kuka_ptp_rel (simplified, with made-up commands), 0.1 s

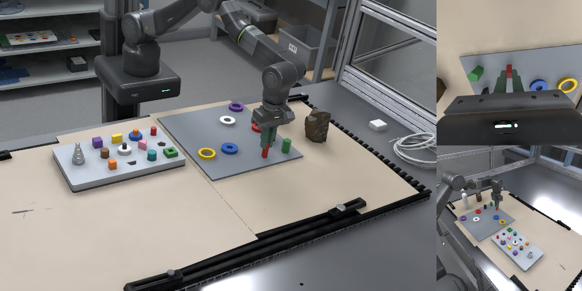R joints -14 65 37 0 78 14, 766 115 892, 0 0 -100, 0 -100 0, 12. Torso joints 435. Base. Camera 1816 -758 1732, -70 47 -54, 49 86 10

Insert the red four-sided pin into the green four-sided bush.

PTP_REL {A1 0.05, A2 -0.35, A3 -0.26, A4 0.00, A5 0.61, A6 -0.05}
GRIP(0.0)
